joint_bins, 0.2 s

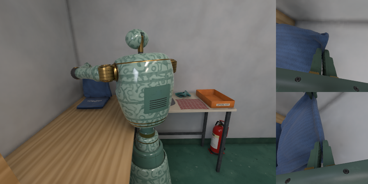R joints 101 -7 -105 58 37 -41 -152, 696 158 1128, 85 44 -30, 42 -22 88, 6. L joints 92 39 -83 64 -150 45 112, 784 336 1125, 90 6 -43, 43 -22 87, 5. Torso joints 344. Base. Camera -770 397 1357, 87 -38 -31, -41 -91 -4

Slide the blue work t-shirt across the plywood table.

146 128 127 126 150 128 111 10 144 126 124 124 137 131 125 0 127 128 128 128
